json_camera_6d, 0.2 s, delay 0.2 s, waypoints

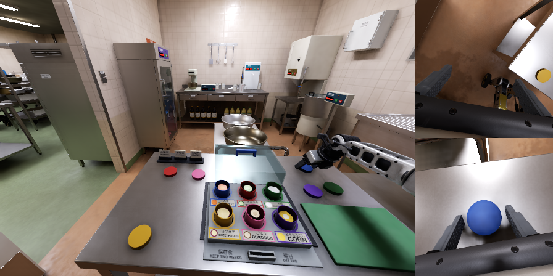R 466 133 653, -4 55 84, 100 -3 7, 74. L -445 122 226, -5 82 56, 95 -14 29, 110. Base. Camera 429, 0 -89 -45
{"right": {"position": [0.466, 0.133, 0.653], "rotation": [-0.067, -0.838, 0.542, 0.997, -0.034, 0.072], "gripper": 0.074}, "left": {"position": [-0.445, 0.122, 0.226], "rotation": [-0.322, -0.548, 0.772, 0.945, -0.140, 0.294], "gripper": 0.110}, "base": [0.000, 0.000, 0.000]}

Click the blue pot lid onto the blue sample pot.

{"right": {"position": [0.466, 0.134, 0.653], "rotation": [-0.067, -0.837, 0.543, 0.997, -0.033, 0.071], "gripper": 0.040}, "left": {"position": [-0.444, 0.123, 0.225], "rotation": [-0.319, -0.546, 0.775, 0.947, -0.141, 0.290], "gripper": 0.110}, "base": [0.000, 0.000, 0.000]}
